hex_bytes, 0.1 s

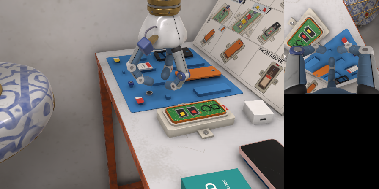R 38 285 510, 0 100 0, -61 0 79, 31, tips 0 -24 132, 20 12 133, -20 12 133. Camera 337, 0 52 85, 100 1 0

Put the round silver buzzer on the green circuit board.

7F48A1852806802871D5680081D7FC80080080080D7F57FD
